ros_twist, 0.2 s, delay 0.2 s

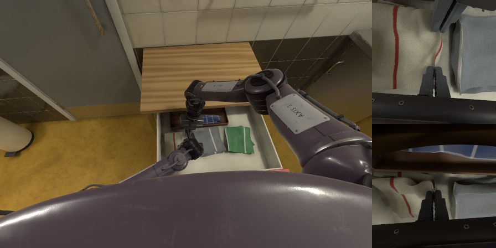R 457 -55 32, -31 20 -93, 0 -98 -21, 3. L 373 -52 33, 32 0 -95, 0 -100 0, 3. Base. Camera 120 -7 783, 47 -5 -88, -11 -99 0

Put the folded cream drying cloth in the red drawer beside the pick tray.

right_twist: {linear: {x: 0.000, y: 0.000, z: 0.000}, angular: {x: 0.00, y: 0.00, z: 0.00}}
right_gripper: {position: 0.020}
left_twist: {linear: {x: 0.000, y: 0.000, z: 0.000}, angular: {x: 0.00, y: 0.00, z: 0.00}}
left_gripper: {position: 0.020}
cmd_vel: {linear: {x: 0.000, y: 0.000}, angular: {z: 0.00}}
